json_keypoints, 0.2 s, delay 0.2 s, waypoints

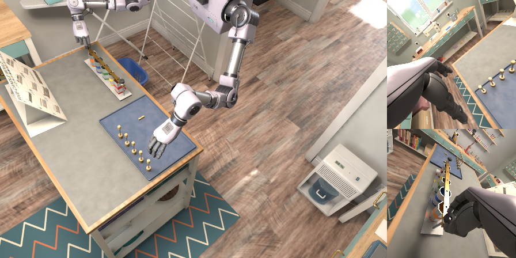R 536 -470 132, 0 0 -100, 28 96 0, 25, tips 15 26 125, 22 66 125, 5 66 126, -11 40 66, -27 37 59. L 592 425 292, 0 0 -100, -100 0 0, 96, tips 15 12 123, 26 -105 124, 5 -106 125, -16 -106 122, -40 -102 103. Base. Camera 930 944 1292, -40 -42 -82, -80 59 9
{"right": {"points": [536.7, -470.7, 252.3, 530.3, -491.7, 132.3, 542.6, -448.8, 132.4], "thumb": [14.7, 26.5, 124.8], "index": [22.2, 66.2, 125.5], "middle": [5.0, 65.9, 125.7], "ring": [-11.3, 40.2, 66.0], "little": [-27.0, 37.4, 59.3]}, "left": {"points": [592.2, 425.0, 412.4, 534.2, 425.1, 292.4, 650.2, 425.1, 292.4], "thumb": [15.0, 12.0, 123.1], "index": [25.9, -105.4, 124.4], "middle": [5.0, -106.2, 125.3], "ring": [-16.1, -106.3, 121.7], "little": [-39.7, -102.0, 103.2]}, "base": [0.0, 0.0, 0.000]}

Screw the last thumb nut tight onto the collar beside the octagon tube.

{"right": {"points": [536.9, -470.8, 252.5, 532.4, -483.8, 132.5, 540.2, -456.9, 132.6], "thumb": [15.7, 40.5, 120.8], "index": [22.2, 60.2, 123.5], "middle": [5.0, 59.9, 122.7], "ring": [-11.3, 40.2, 63.0], "little": [-27.0, 37.4, 57.3]}, "left": {"points": [592.3, 425.1, 412.5, 534.3, 425.1, 292.5, 650.3, 425.2, 292.5]}, "base": [0.1, -0.6, 0.000]}
